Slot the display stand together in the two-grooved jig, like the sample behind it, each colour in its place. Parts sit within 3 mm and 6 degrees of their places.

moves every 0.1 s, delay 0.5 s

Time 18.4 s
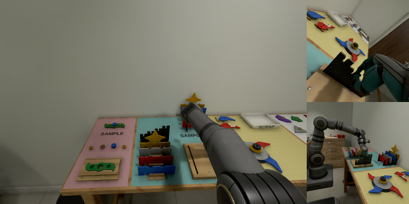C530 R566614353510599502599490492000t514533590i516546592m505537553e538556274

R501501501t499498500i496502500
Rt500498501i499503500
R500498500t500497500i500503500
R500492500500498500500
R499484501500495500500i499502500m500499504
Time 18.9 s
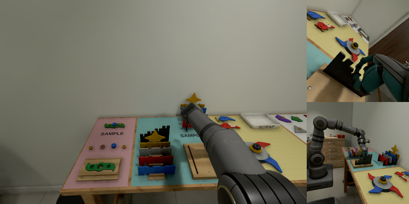C530 R566614353510599502599490492000t515533590i518545592m505537553e538556274

R494480503500488500500m500500505
R487479507500482500500m500500505
R480481510500478500500
R476485512500475500500m500500502
R473488514500474500500m500500502
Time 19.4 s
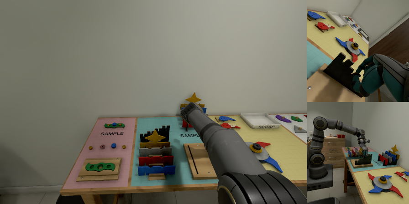C530 R566613353510599502599490492002t514529590i516549592m505537553e538556274

R472491514500474499500
R471492515500474499500m500500502
R470494515500474500500m500500502
R470494515499473500500
R471495515499473500500
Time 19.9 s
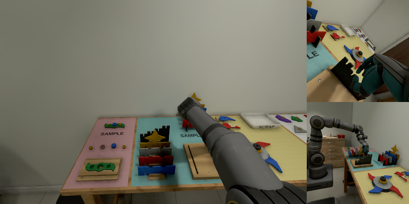C530 R560606356509599505598490517002t514529590i515551592m505537559e539555269

R471496515499473500500
R471496515500474500500
R471497515500474500500
R471497515500474500500
R471497516500474500500
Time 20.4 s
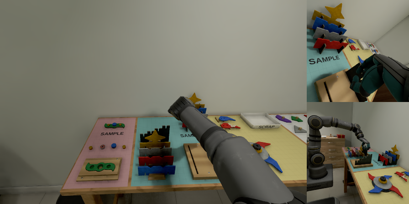C530 R548603361508599507586490550002t514529590i515551592m505537562e539555266

R471497516500473501500
R471498516500473501500
R471499515500473501500
R471500515500474500500
R470500515500474500500
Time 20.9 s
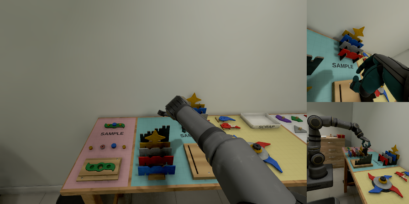C530 R538602366506599509566490575002t514529590i515551592m505537562e539555265

R470501516500475500500
R471503515500477500500
R475505514500483500500
R480507511500489500500
hold
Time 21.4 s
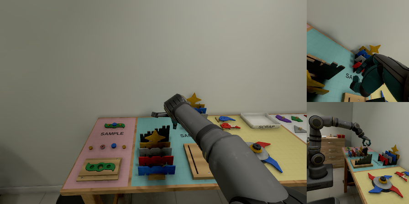C530 R525601373502600510532490594002t514529590i515551592m505537562e539555267

hold
R498501501
hold
hold
hold
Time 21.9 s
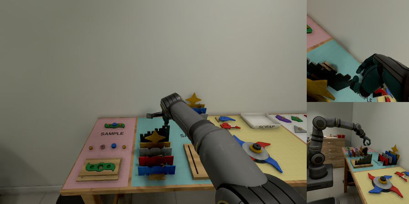C530 R515603378500600509507491599002t514529590i515551592m505537562e536555271

R501503500
R501506500
R501514500
R501519500
R501517501
hold
R501505501
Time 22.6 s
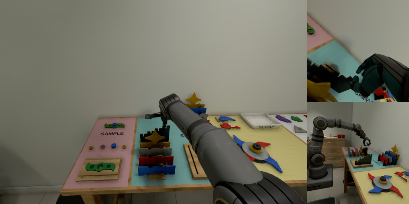C530 R514604378500600510506490599002t514529590i515551592m505537562e536556272

hold
hold
R500500500
Rt500502500i500497499
Rt501504500i501494499
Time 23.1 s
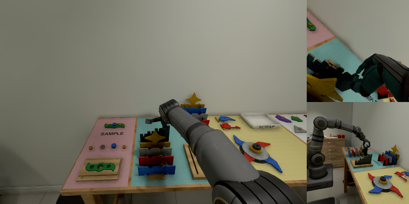C530 R514609378500600510506490599002t514529590i515551592m505537562e536556272

R501500500i501495500
R501501501t500503500i500495500
R501502501t500499500i500499500
Rt500505497i501494496m500500499
Rt502511493i503489492m500500497
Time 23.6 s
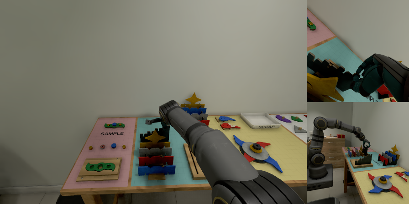C530 R514610378500600510506490599001t514530590i515549592m505537562e536556273

Rt502515491i503486490
R500499500m500500497
R500493500t502515491m500500497
R500484500500499501500
R501469500500494501500i503485490m500500497
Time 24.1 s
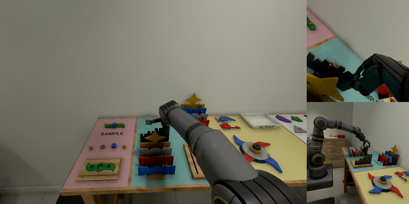C530 R514610378500600510506490599000t515532590i516545591m505537561e536556273

R502457500499488501500
R501451501499482501500
R501451501499478502500m500500498
R501453501499476502500
R501454501499475502500
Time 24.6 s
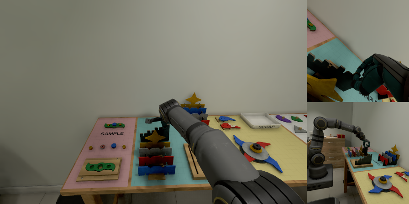C530 R514608378499600509506491599000t515532590i516545591m505537557e536556272

R501455501498474501500m500501499
R503456500498474501500
R509459496498474502500
R517464492499475502500
R526474487499475502500
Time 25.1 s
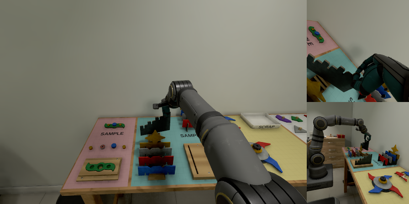C530 R514590378496600507482492598000t515532590i516545592m505537554e537556273

R532484483499475502500
R537494481498474502500
R538501480498474502500
R538508480498474502500
R537513480498475502500
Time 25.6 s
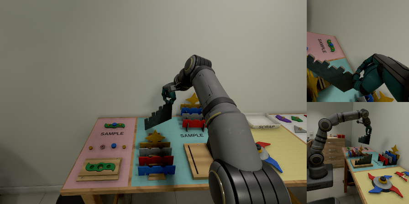C530 R516574377492600503450493586000t515532590i516545592m505538553e537558281

R535519481498475501500
R533523483499475501500
R528529485498475501500
R523533488498475502500
R515538492498475502500
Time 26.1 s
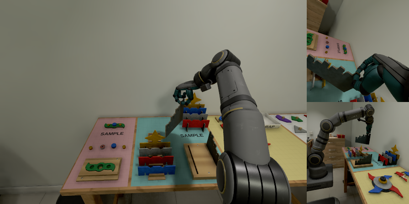C530 R530573369489599498424493565000t515532590i516545592m505538553e542560286

R509541496498475502500
R504544499498477501500
R501544500498480501500
R500538500499485501500
R500529500
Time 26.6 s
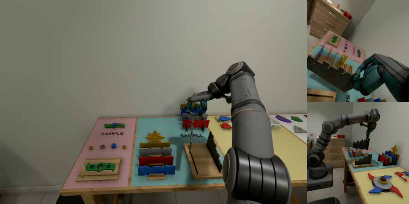C530 R541581363489599493408493539000t514532590i516545592m505538553e547562289

R501518500500496500500
hold
hold
R500500500
hold
